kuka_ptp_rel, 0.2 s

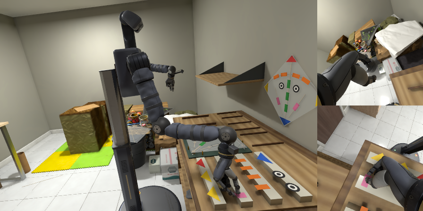R joints 9 12 41 79 -16 -93 159, 348 -590 898, 39 -42 -82, -86 16 -49, 0, tips 15 36 124, 16 55 126, 6 44 74, -10 41 66, -22 39 59. L joints 70 77 -84 122 53 -108 134, 400 440 1143, 0 0 -100, 0 -100 0, 33, tips 15 -23 125, 24 -71 126, 6 -71 125, -10 -40 66, -21 -39 59. Torso joints 921. Base. Camera 19 -1043 1427, 15 95 -27, 98 -18 -11

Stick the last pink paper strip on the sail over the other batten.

R: PTP_REL {A1 -0.02, A2 -0.03, A3 0.01, A4 0.19, A5 -0.01, A6 -0.14, A7 -0.05}
R: GRIP(0.4)
R: SET_thumb({thumb_x 0.1, thumb_y 2.4, thumb_z 0.0})
R: SET_index({index_x 1.1, index_y -3.1, index_z -0.8})
